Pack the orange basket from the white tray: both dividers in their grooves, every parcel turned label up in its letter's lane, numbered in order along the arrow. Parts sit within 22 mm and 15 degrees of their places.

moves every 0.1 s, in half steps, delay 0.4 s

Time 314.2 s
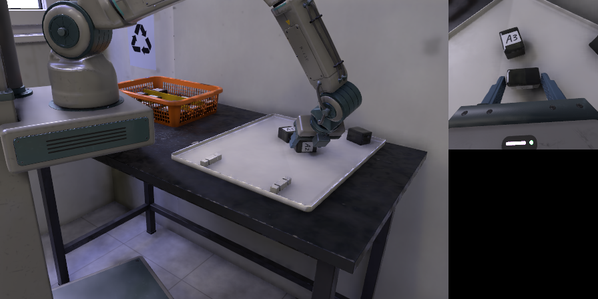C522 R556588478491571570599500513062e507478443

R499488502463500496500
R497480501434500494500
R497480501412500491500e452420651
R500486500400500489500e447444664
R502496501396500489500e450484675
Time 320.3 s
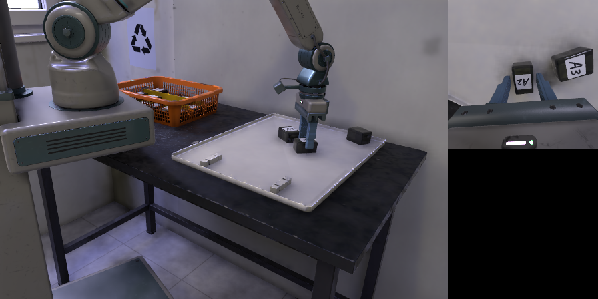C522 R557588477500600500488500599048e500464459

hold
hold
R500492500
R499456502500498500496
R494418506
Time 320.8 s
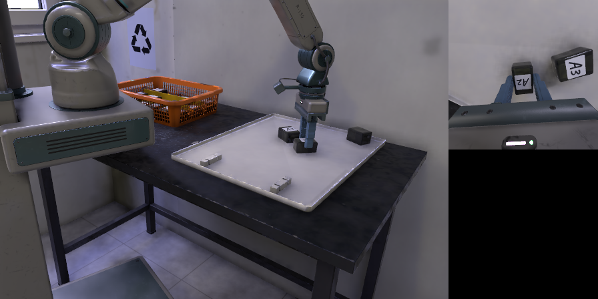C522 R557588477500600500488500599036e500464459

R476394526500494500500e448432499
R453398549500490500500e440430509
R429428575498484499500e442438526
R413462592499480502500
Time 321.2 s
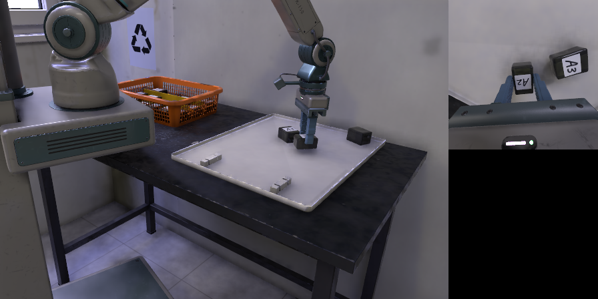C522 R557582478500600500488500599037e499462458

R408486601499478502500
R406492601500478500500
R404494600500478500500
R404494600500478500500
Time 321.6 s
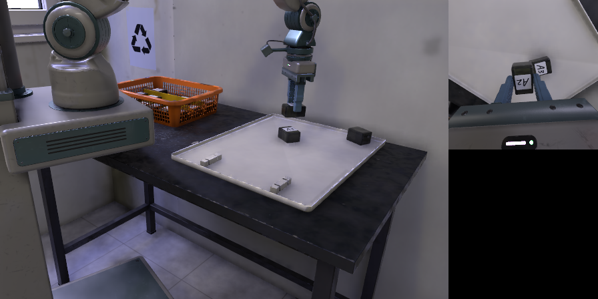C522 R546565489501600499479501598037e488449460

R406496601499478502500
R406496601499478502500
R406494601502478501500
R406494601502478501500e472496545
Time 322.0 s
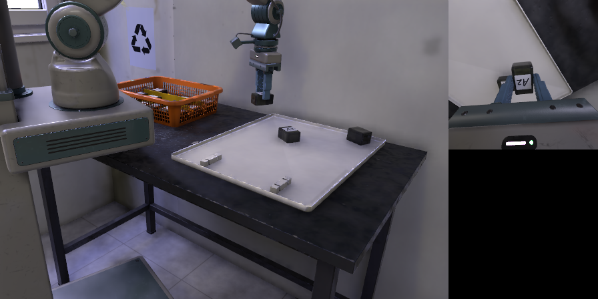C522 R526563509501600499464501593037e479442470

R405494602500478500500e475502546
R406494601500476500500e476506551
R406494601500476500500
R406494601502478501500
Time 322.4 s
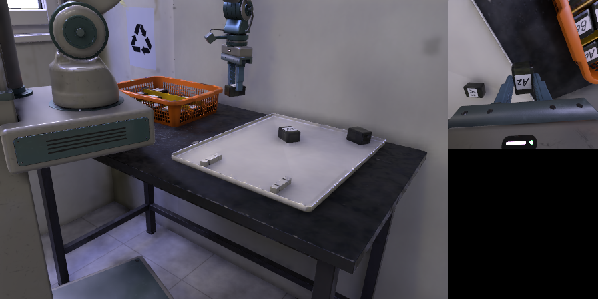C522 R507562530501600500450501587037e472440481

R406496601499478502500
R406494601499478502500
R404494600500478500500
R406498601502478501500
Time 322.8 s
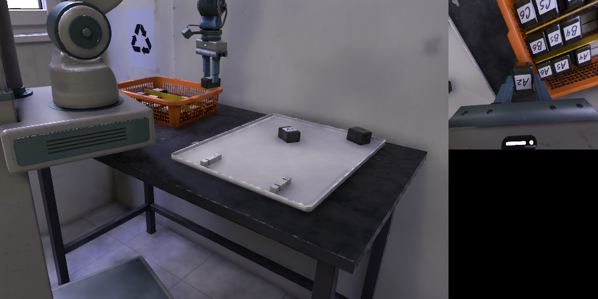C522 R487561550501600499437501577037e466440491

R407514597502478501500
R416534589500480500500e483550573
R440560564500486500500
R469572534
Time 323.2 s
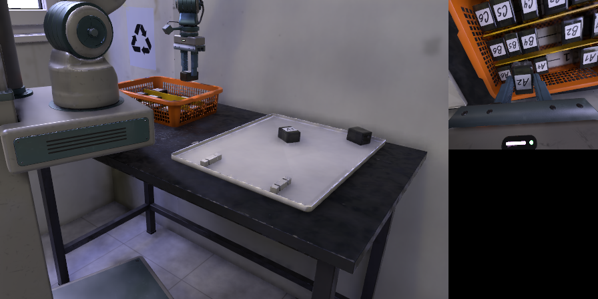C522 R468560571501600499425501567037e460444503

R492552510502498501500
R499520502
hold
hold
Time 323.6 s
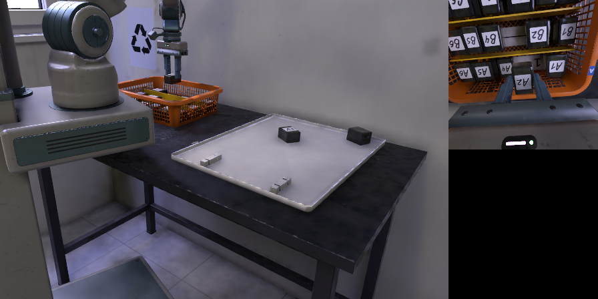C522 R453569586501600499418501557037e456453518

hold
hold
hold
R502498501
hold
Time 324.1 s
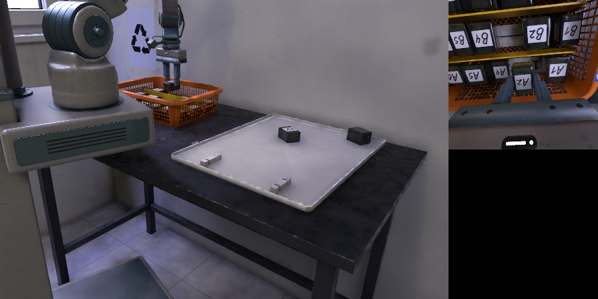C522 R452573587501600500418501557037e456457522

R501498498
hold
R500498500
R500518500
R502550501
R502570501
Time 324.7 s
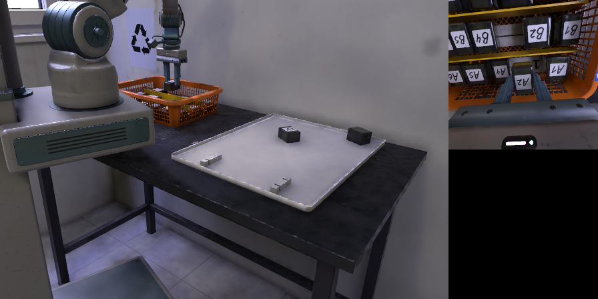C522 R452573587501600500418501557037e456457521

R499564502
R509542493
R526518479503500499500
hold
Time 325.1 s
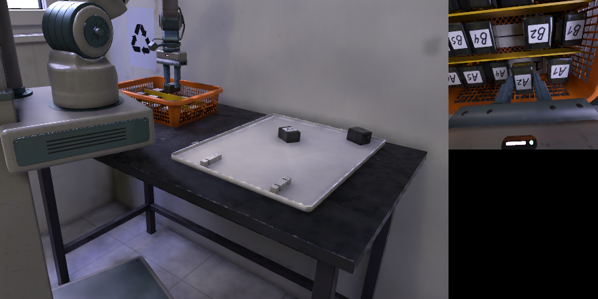C522 R452577587501600500418501557037e457459523

R497498501
R469502521
R455504531
R460502529
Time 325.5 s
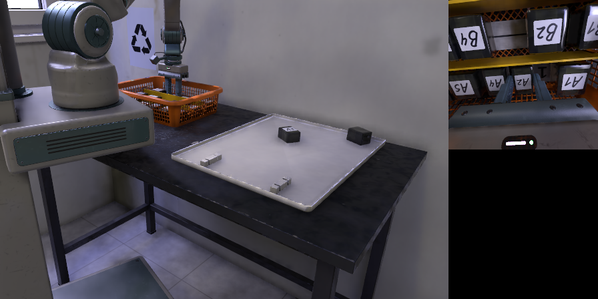C522 R454587586501600500418501557037e458464526

R466500524
R477500517
hold
R496500501
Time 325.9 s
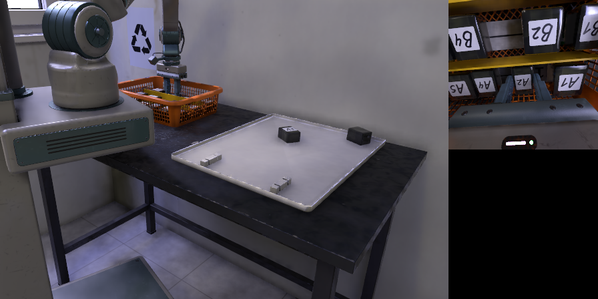C522 R451587588501600500418501557037e456465528

hold
hold
R500500500500500500510
R500500500500500500503
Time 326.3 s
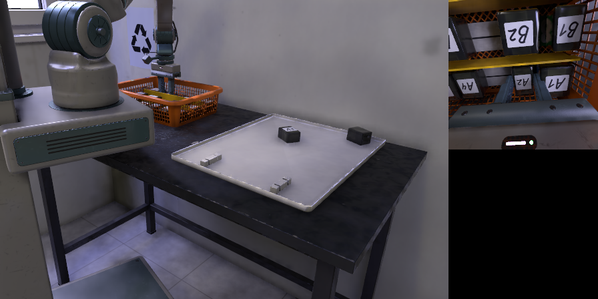C522 R446588592501600500418501557037e452467531

R500476500
R500434500
R508396494500498500500e508442454
R521378482500494500500
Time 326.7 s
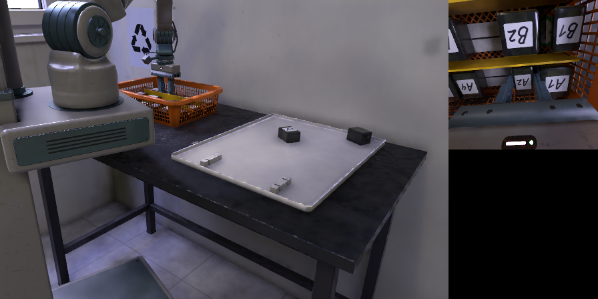C522 R446588592501600500418501557041e452466531

R545394461500488500500
R572430434497482501500
R594470414497476501500
R604496407499472502500
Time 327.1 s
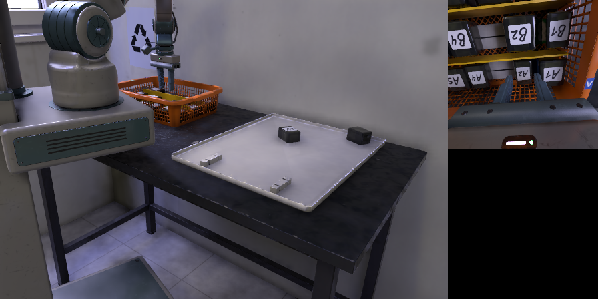C522 R446576592501600501417501556040e452460526

R603508405500472500500
R603514405500472500500
R602514407498472499500e553496432
R602512407498472499500
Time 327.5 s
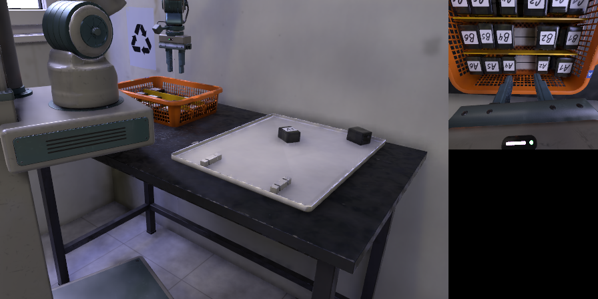C522 R459561580501600500411501546040e459448511

R602512407500472500500
R602512407500472500500
R603514405500472500500
R602512407498472499500
